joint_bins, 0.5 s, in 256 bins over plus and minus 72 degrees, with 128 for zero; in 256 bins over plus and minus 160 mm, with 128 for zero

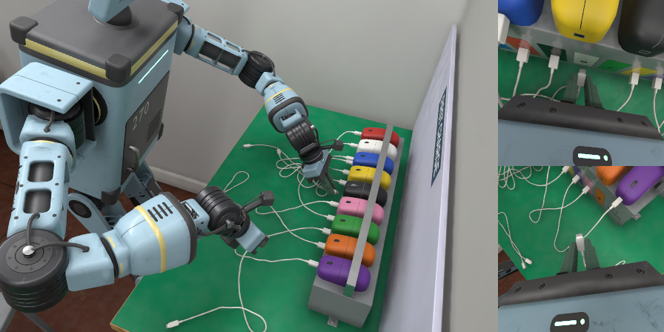R joints 93 68 -90 120 80 -50 1, 460 -241 179, 34 42 -84, 78 -62 0, 14. L joints 75 23 -80 81 34 -62 57, 614 100 52, 57 -8 -82, -15 -99 -1, 14. Torso joints 486. Base. Camera 555 -798 917, -16 72 -67, 97 24 3

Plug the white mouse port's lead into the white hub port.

125 110 130 126 92 116 191 1 128 128 128 128 128 128 128 0 128 128 128 128
